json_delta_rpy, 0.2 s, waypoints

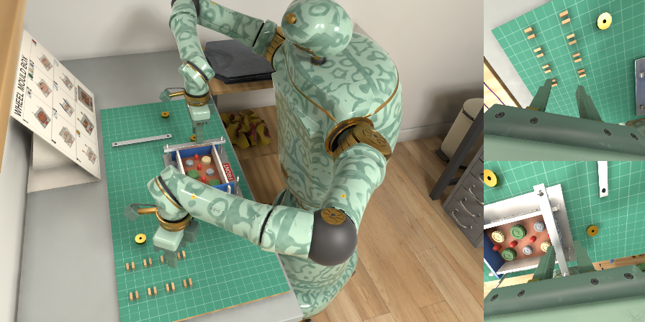R 414 -92 95, 0 1 -100, 0 -100 -1, 34. L 544 284 94, 0 0 -100, -55 -83 0, 44. Base. Camera 598 775 867, -25 -67 -70, -95 29 6

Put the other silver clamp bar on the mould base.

{"right": {"position": {"x": 83.8, "y": -67.7, "z": -20.0}, "rotation": {"roll": -0.2, "pitch": 0.2, "yaw": -0.3}}, "left": {"position": {"x": -0.6, "y": -1.0, "z": 0.5}, "rotation": {"roll": 0.0, "pitch": 0.4, "yaw": 0.1}}}
